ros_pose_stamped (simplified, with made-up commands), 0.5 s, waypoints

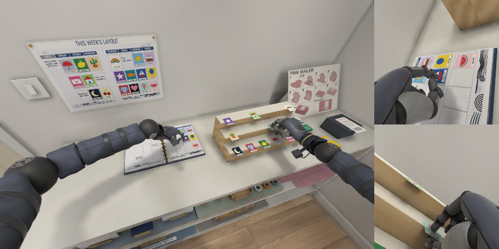R 575 -509 117, 69 10 -71, 71 11 70, 4, tips 15 33 124, 16 60 126, 7 43 74, -10 41 66, -22 40 59. L 604 -20 48, 3 -2 -100, -74 67 -4, 0, tips 33 -78 94, 29 -110 121, 6 -41 64, -10 -37 59, -22 -38 54. Base. Head -9 42. Camera 133 -13 606, 73 -11 -67, -15 -99 0
right_pose: {position: {x: 0.5750, y: -0.5085, z: 0.1170}, orientation: {x: 0.604, y: 0.701, z: 0.286, w: 0.248}}
right_gripper: {position: 0.0038}
right_thumb: {thumb_x: 0.0153, thumb_y: 0.0327, thumb_z: 0.1242}
right_index: {index_x: 0.0161, index_y: 0.0598, index_z: 0.1259}
right_middle: {middle_x: 0.0067, middle_y: 0.0433, middle_z: 0.0743}
right_ring: {ring_x: -0.0097, ring_y: 0.0405, ring_z: 0.0656}
right_little: {little_x: -0.0217, little_y: 0.0395, little_z: 0.0594}
left_pose: {position: {x: 0.6038, y: -0.0205, z: 0.0482}, orientation: {x: -0.405, y: 0.914, z: -0.017, w: 0.008}}
left_gripper: {position: 0.0000}
left_thumb: {thumb_x: 0.0327, thumb_y: -0.0779, thumb_z: 0.0944}
left_index: {index_x: 0.0290, index_y: -0.1101, index_z: 0.1209}
left_middle: {middle_x: 0.0057, middle_y: -0.0406, middle_z: 0.0640}
left_ring: {ring_x: -0.0097, ring_y: -0.0373, ring_z: 0.0587}
left_little: {little_x: -0.0222, little_y: -0.0380, little_z: 0.0543}
base: {forward: 0.0000, left: 0.0000, turn_left: 0.000}
head: {pan: -0.155, tilt: 0.735}

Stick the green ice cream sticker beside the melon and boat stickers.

right_pose: {position: {x: 0.5709, y: -0.5095, z: 0.1183}, orientation: {x: 0.605, y: 0.701, z: 0.286, w: 0.248}}
right_gripper: {position: 0.0000}
right_thumb: {thumb_x: 0.0154, thumb_y: 0.0402, thumb_z: 0.1243}
right_index: {index_x: 0.0161, index_y: 0.0588, index_z: 0.1249}
right_middle: {middle_x: 0.0066, middle_y: 0.0432, middle_z: 0.0743}
right_ring: {ring_x: -0.0097, ring_y: 0.0405, ring_z: 0.0657}
right_little: {little_x: -0.0216, little_y: 0.0395, little_z: 0.0595}
left_pose: {position: {x: 0.5929, y: -0.0035, z: 0.0478}, orientation: {x: -0.405, y: 0.914, z: -0.016, w: 0.007}}
left_thumb: {thumb_x: 0.0325, thumb_y: -0.0777, thumb_z: 0.0947}
left_middle: {middle_x: 0.0057, middle_y: -0.0406, middle_z: 0.0639}
left_ring: {ring_x: -0.0097, ring_y: -0.0373, ring_z: 0.0586}
left_little: {little_x: -0.0219, little_y: -0.0375, little_z: 0.0548}
